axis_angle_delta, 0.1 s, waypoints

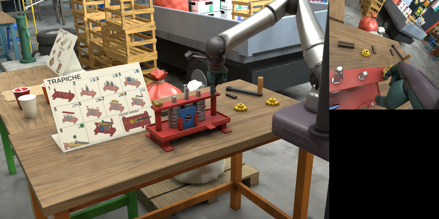R 477 160 178, 0 0 -100, 76 -64 0, 27, tips 15 18 124, 14 77 125, 6 43 74, -10 40 66, -22 39 59. Base. Camera -736 1048 707, 82 -44 -37, -49 -87 -5

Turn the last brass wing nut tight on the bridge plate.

position: 3.4 0.7 -0.1; rotation: 0.75 0.21 -0.62 0.2; gripper: 2.5; thumb: 0.0 -0.1 0.0; index: 0.1 -0.5 0.0; middle: 0.0 0.0 0.0; ring: 0.0 0.0 -0.1; little: 0.1 0.0 0.0
base: 0.0 0.0 0.1
